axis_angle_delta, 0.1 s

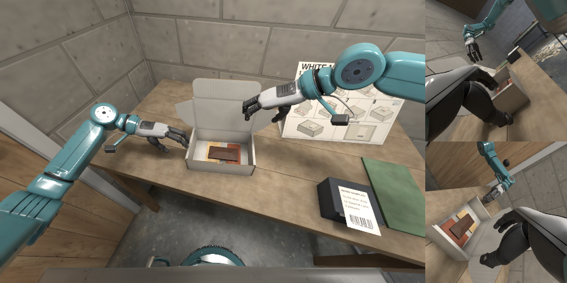R 496 -146 210, 32 5 -95, 11 99 9, 67, tips 15 6 124, 21 87 126, 4 88 126. L 474 130 91, -1 -47 -88, 2 88 -47, 72, tips 15 -3 125, 21 -90 126, 4 -90 126. Base. Head 0 52. Camera 158 0 520, 62 0 -78, 0 -100 0

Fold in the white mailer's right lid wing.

right position: 0.0 -1.0 0.7; rotation: -0.15 -0.15 0.98 9.7; gripper: 6.8; thumb: 0.0 0.0 0.0; index: 0.0 0.1 0.0; middle: 0.0 0.0 0.0
left gripper: 7.2; thumb: 0.0 -0.1 0.0; index: 0.0 0.0 0.0; middle: 0.0 0.0 0.0
base: 0.0 0.0 0.0
head: 0.1 0.0
